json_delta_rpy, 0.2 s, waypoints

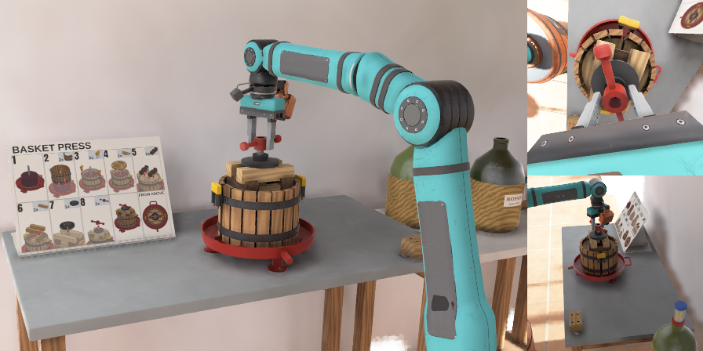R 752 27 301, 0 0 -100, 95 33 0, 48. Base. Camera -639 972 660, 80 -55 -26, -56 -83 4

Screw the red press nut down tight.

{"arm": {"position": {"x": 0.2, "y": -0.2, "z": 11.7}, "rotation": {"roll": 0.1, "pitch": 0.1, "yaw": -0.1}}, "base": {"forward": 0.1, "left": 0.2, "turn_left": 0.0}}
